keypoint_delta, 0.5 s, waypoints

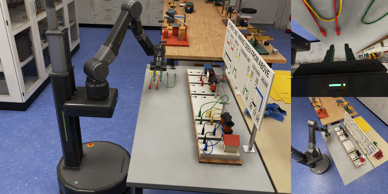R 95 789 1669, -7 67 -74, 100 0 -9, 30. Base. Camera 854, 1 49 87, 100 -2 0

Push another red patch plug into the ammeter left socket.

R499551500 B500500500
